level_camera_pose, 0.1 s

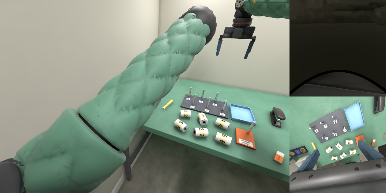R 426 134 645, 0 100 0, 79 0 -61, 110. L -42 447 842, 0 100 0, 65 0 76, 52. Camera 472, 0 50 87, 100 1 0
R606533411500600500579500439110 L489612460500600500565500576052

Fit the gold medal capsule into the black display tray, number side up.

L490608461500600500565500576070
